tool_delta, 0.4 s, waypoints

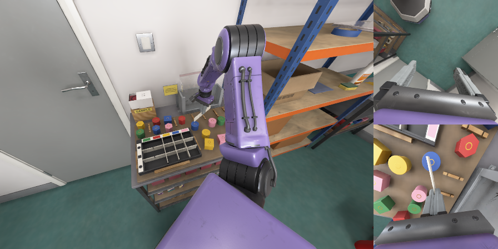R 100 505 591, 1 100 2, -74 0 67, 2. L -548 280 -149, 0 100 0, -64 0 -77, 94. Base. Head -50 47. Camera 1379, 0 73 69, 100 0 0

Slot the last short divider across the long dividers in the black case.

R664516497499499447498 L500500500 B500500500
